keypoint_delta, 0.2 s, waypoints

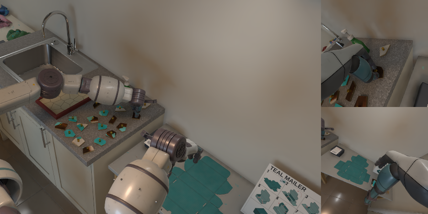R 159 931 728, 0 100 0, 71 0 70, 119, tips 21 -14 152, 30 130 154, 6 130 155. L -18 1343 1435, 1 100 0, 22 0 -98, 3, tips 22 -41 153, 24 -75 155, 9 -54 93. Base. Camera 2286, 6 66 74, 100 -10 0

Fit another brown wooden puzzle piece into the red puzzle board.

R500500500t500500500i500500500 L500502500499500504501500496t500496500i500504500m500500500 B500500500
